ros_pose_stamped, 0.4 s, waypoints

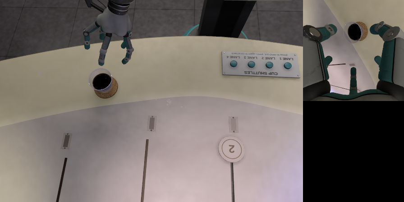R 605 -550 198, 35 -35 -87, -8 91 -40, 118, tips 0 -67 146, 64 -21 147, 39 54 146, -39 54 147, -64 -21 147. Camera 1001 -330 829, -33 -9 -94, -8 99 -7
pose: {position: {x: 0.6049, y: -0.5504, z: 0.1983}, orientation: {x: -0.075, y: 0.963, z: -0.197, w: 0.167}}
gripper: {position: 0.1175}
thumb: {thumb_x: 0.0000, thumb_y: -0.0672, thumb_z: 0.1464}
index: {index_x: 0.0637, index_y: -0.0208, index_z: 0.1469}
middle: {middle_x: 0.0391, middle_y: 0.0536, middle_z: 0.1465}
ring: {ring_x: -0.0394, ring_y: 0.0539, ring_z: 0.1468}
little: {little_x: -0.0644, little_y: -0.0207, little_z: 0.1468}

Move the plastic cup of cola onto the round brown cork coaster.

finished: true
